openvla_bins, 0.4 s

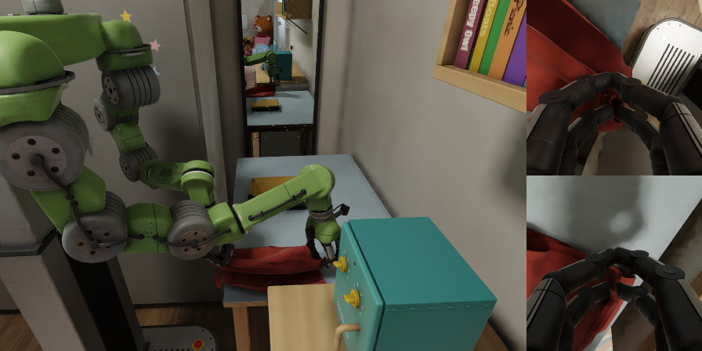R 176 228 848, 20 86 48, 56 30 -77, 0, tips 18 -3 146, 18 5 148, -18 5 143, -18 -9 144. L -124 235 877, 15 90 40, -91 29 -29, 0, tips 19 1 146, 18 -8 147, -18 -7 147, -18 8 147. Base. Camera 1444, -2 -88 -48

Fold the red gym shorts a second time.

127 148 127 125 113 121 0 128 128 128 128 128 128 128 128 128 128 128 128 127 144 125 134 159 134 0 128 128 128 128 128 128 128 128 128 128 128 128 128 128 128
